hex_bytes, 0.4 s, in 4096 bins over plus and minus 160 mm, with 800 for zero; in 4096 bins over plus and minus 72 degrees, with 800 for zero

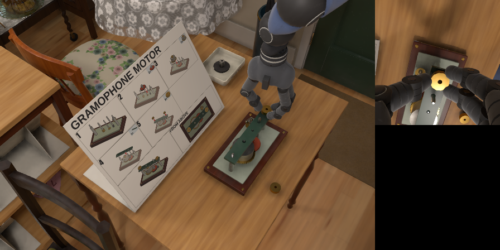R 178 762 601, 4 100 -1, 91 -4 -42, 17, tips 0 -20 176, 15 20 178, -15 19 178. Base. Camera 882, -3 81 58, 100 4 0

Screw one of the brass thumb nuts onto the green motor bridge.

80080080080080380ADB580076283380087881E80089F82C800800800
